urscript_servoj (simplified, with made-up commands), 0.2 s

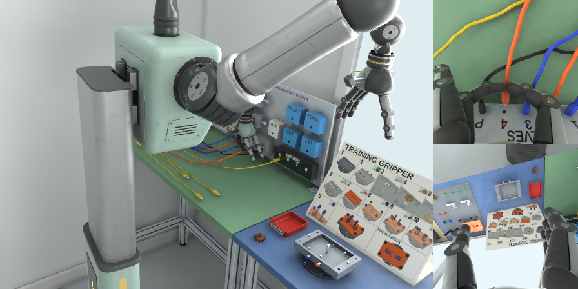R joints 151 44 -136 108 -80 38 51, 479 -312 1337, 0 0 -100, 0 100 0, 126, tips 0 -75 145, 23 74 147, 0 74 147, -23 74 147. L joints 77 45 -107 70 -58 -3 31, 594 377 919, 8 1 -100, -9 100 0, 1, tips 0 11 129, 23 -96 135, 0 -8 130, -23 -97 134. Torso joints 912. Base. Camera -353 -964 1707, 47 78 -42, 87 -49 6
right: servoj([2.6360, 0.7622, -2.3733, 1.8900, -1.4025, 0.6719, 0.8816])
right: rq_move(0)
right: set_thumb([0.000, -0.075, 0.145])
right: set_index([0.023, 0.074, 0.147])
right: set_middle([0.000, 0.074, 0.147])
right: set_ring([-0.023, 0.074, 0.147])
left: servoj([1.3500, 0.7868, -1.8654, 1.2261, -1.0207, -0.0471, 0.5471])
left: rq_move(253)
left: set_thumb([0.000, 0.011, 0.129])
left: set_index([0.023, -0.096, 0.135])
left: set_middle([0.000, -0.008, 0.130])
left: set_ring([-0.023, -0.097, 0.134])
set_torso([0.912])
set_base([0.000, 0.000, 0.0000])

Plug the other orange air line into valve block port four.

left: rq_move(255)
left: set_thumb([0.000, 0.007, 0.127])
left: set_index([0.023, -0.097, 0.134])
left: set_middle([0.000, -0.004, 0.128])
set_base([0.000, 0.000, -0.0003])
